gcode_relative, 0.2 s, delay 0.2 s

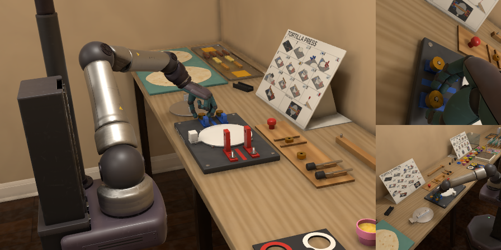R 408 486 46, -1 0 -100, 96 -29 -1, 31, tips 14 23 124, 24 69 125, 6 69 125, -10 40 61, -21 40 56. Base. Camera -15 -1067 682, 21 90 -39, 96 -26 -7

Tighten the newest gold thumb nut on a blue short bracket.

G91 G1 X0.6 Y0.0 Z-0.9 A0.0 B0.0 C17.5 S31.5
M100 (ring) 0.0 -0.1 1.2
